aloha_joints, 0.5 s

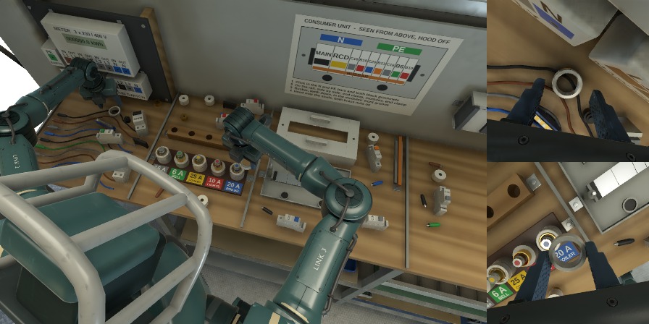R joints 93 10 -96 83 -94 84 -97, 490 13 137, 12 -3 -99, -17 -99 1, 44. L joints 84 61 -101 52 93 -64 26, 536 582 57, 17 11 -98, 56 -83 0, 57. Torso joints 382. Base. Camera 58 -196 943, 45 23 -86, 44 -90 -1
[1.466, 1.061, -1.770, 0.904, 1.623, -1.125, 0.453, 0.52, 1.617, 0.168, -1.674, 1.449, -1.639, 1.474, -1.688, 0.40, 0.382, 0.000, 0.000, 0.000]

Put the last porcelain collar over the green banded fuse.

[1.467, 1.061, -1.770, 0.905, 1.622, -1.125, 0.455, 0.52, 1.544, -0.133, -1.697, 1.157, -1.671, 1.420, -1.768, 0.31, 0.382, 0.000, 0.000, 0.000]
